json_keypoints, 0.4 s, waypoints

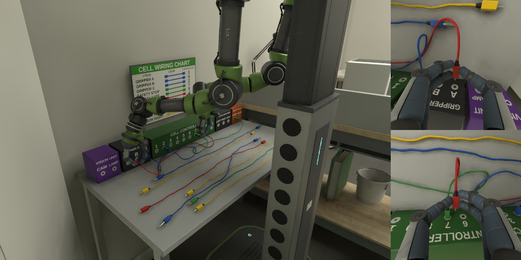R 398 -11 879, 3 11 -99, -14 98 11, 8, tips 0 -13 144, 12 12 146, -12 12 146. L 397 403 877, 5 -11 -99, 1 99 -11, 8, tips 0 14 144, 12 -11 146, -12 -12 146. Base. Camera -441 893 1397, 65 -65 -38, -71 -70 -2
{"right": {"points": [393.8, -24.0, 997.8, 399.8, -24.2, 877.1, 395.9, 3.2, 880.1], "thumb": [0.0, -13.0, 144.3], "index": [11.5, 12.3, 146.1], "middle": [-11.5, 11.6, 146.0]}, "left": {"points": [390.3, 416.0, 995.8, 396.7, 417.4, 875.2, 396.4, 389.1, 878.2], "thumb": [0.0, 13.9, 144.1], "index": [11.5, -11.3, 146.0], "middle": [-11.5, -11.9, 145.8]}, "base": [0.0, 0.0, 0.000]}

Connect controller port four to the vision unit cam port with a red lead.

{"right": {"points": [393.8, -26.8, 997.8, 399.3, -22.8, 877.6, 396.5, -3.1, 879.8], "thumb": [0.0, -6.4, 141.8], "index": [11.5, 7.2, 144.1], "middle": [-11.5, 6.6, 144.0]}, "left": {"points": [390.4, 413.4, 996.9, 396.8, 410.9, 876.7, 396.6, 391.0, 878.8], "thumb": [0.0, 5.9, 141.1], "index": [11.5, -3.9, 143.0], "middle": [-11.5, -6.3, 143.6]}, "base": [-0.9, 10.8, 0.000]}
